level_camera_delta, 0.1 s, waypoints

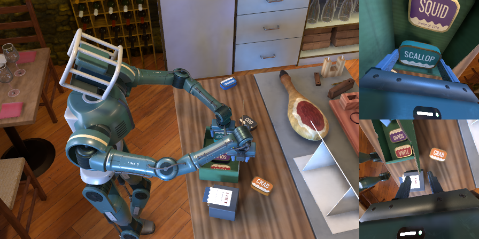R 168 1260 973, 3 97 25, 99 1 -14, 44. L 127 1451 1271, 4 98 22, -99 0 17, 98. Base. Camera 2381, -5 72 69, 100 7 0

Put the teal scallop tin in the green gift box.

R501500499500500500500 L500544500500499499490 B500500500
